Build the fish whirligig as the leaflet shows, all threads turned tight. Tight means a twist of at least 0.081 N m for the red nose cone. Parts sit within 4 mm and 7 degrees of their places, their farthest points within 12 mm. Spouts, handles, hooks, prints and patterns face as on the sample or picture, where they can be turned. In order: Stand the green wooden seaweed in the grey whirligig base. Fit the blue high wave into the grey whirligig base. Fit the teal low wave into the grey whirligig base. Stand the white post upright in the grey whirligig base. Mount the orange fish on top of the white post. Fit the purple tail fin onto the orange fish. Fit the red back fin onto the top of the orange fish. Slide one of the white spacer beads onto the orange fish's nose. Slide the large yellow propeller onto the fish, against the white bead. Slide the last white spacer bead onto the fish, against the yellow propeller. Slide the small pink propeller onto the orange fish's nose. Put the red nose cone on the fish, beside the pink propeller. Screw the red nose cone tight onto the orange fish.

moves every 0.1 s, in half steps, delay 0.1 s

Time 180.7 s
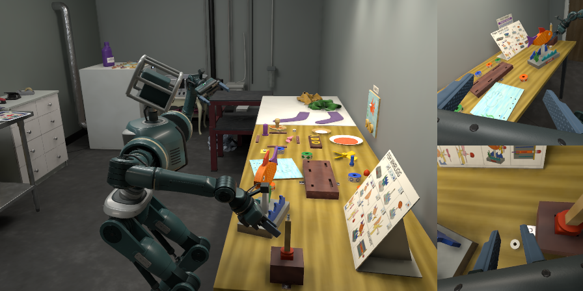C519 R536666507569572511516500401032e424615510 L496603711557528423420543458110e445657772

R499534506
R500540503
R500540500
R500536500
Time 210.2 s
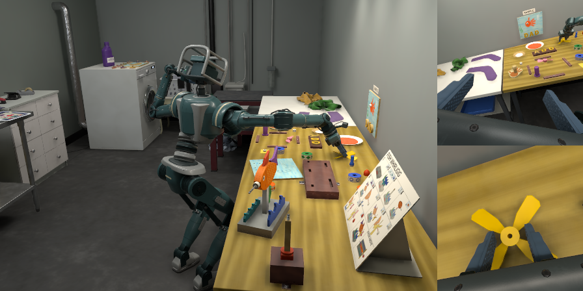C519 R657683717555582486477500403046e569625678 L471603869595528487475543413110e392657875

Re499518496
hold
Re500516497
hold
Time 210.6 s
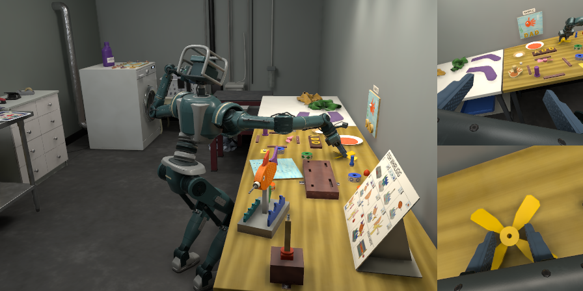C519 R657683717555582486477500403046e569629677 L471603869595528487475543413110e392657875

hold
hold
hold
R500500500500500500460
R500500500500500500460
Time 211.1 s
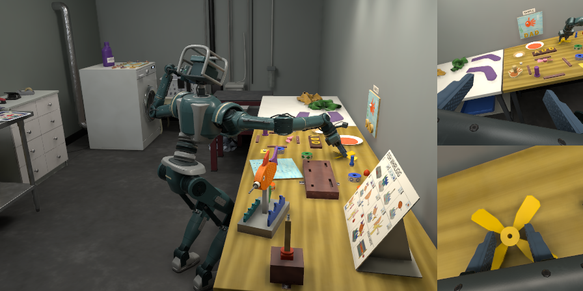C519 R657684717555582486477500403046e569630677 L471603869595528487475543413110e392657875

R500500500500500500460
R500500500500500500466
hold
hold
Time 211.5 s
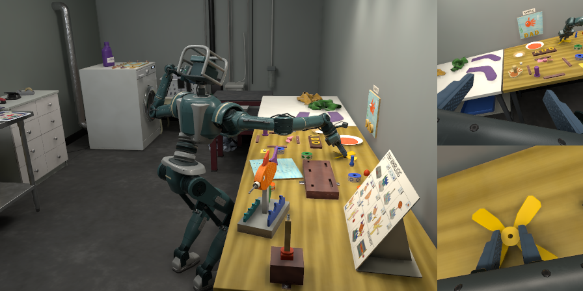C519 R657683717555582486477500403027e569630677 L471603869595528487475543413110e392657875

R500498500
R500494500
R498484501
R496468501504498499500
R493450504510498500500e488494489
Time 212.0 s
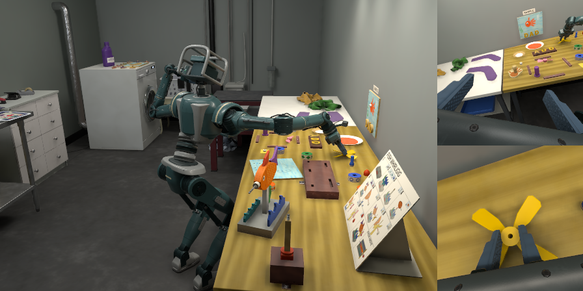C519 R657681717555582487477500403027e568630676 L471603869595528487475543413110e392657875

R486430509517500502500e486492486
R482414512523498502500
R477406513527498501500
R475402513530498501500
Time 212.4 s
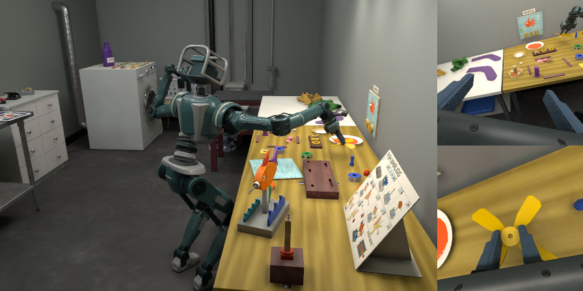C519 R653664719555584500478514403027e565629673 L471603869595528487475543413110e392657875

R475398513531498500500
R476398515531498500500
R476396515531498500500
R476396515531498500500
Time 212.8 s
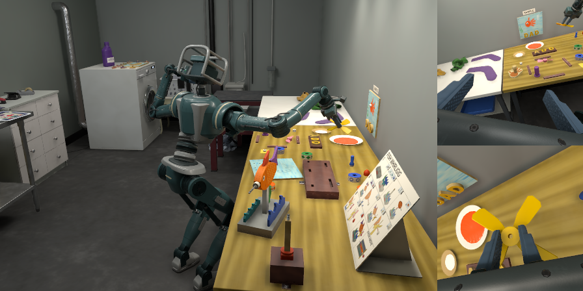C519 R648642722555581521480537409027e563630671 L471603869595528487475543413110e392657875

R474396516531498500500
R473396514530498501500
R475396513530498501500
R477400513531498500500
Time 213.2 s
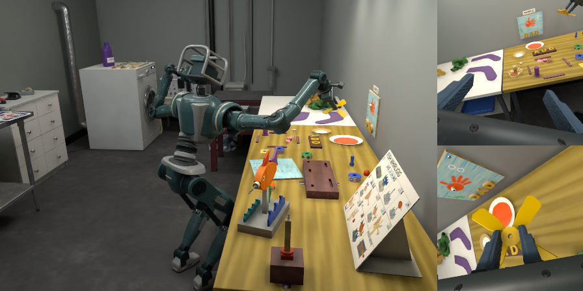C519 R643621725554575538481554418027e563625671 L471603869595528487475543413110e392657875

R479410512528498500500
R482426510521498501500
R488446507516498500500
R493468504510500500500
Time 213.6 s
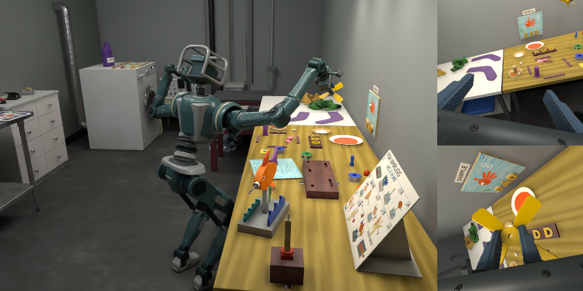C519 R637600728553566554482571432027e562619673 L471603869595528487475543413110e392657875

R497486503
R498496501
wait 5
R502502499
hold
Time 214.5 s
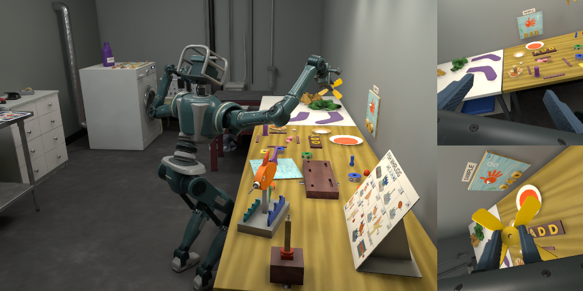C519 R637597728553564556482573434027e562617673 L471603869595528487475543413110e392657875

hold
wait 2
B499498498
B497495496
R500500500 B495492493
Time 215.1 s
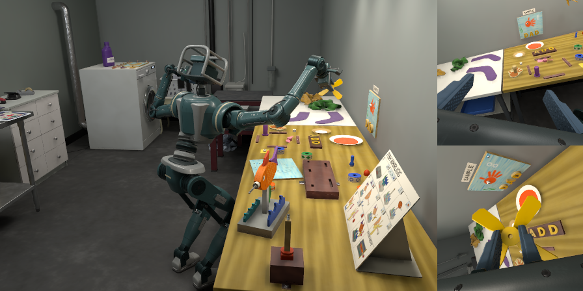C519 R637597727553564556482573434027e562617673 L472603869595528486475543413110e392657875

B492490489
B490487486
B489484483
B487481481
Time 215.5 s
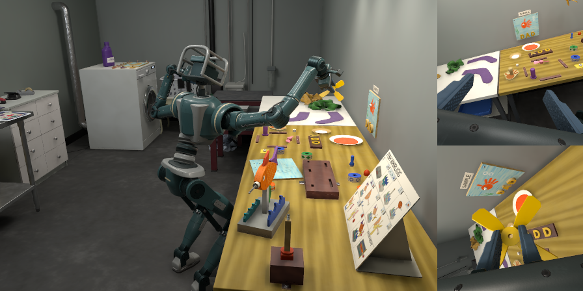C519 R635597717555564554479573435027e559617664 L475603863594528483472543414110e395657872

B485479478
B483477476
B481474473
B479472471
